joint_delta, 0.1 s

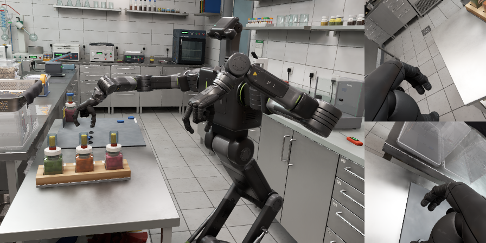R joints 70 63 -67 96 -133 80 -112, 536 -415 132, 1 0 -100, 82 -57 1, 61, tips 15 9 124, 24 84 125, 6 85 125, -10 40 66, -21 39 60. L joints 79 79 -48 118 87 -84 24, 404 340 303, 0 0 -100, -97 24 0, 37, tips 15 -21 125, 24 -73 125, 7 -73 125, -10 -40 66, -21 -39 59. Torso joints 336. Base. Camera 981 1119 585, -53 -81 -26, -84 54 5

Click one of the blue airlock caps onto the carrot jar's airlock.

R462547495478497446502501t500500500i500500500m500501500r500500499l500500500 L500500500500500500500501t500500500m500500499r500500500l501500500 B500500500
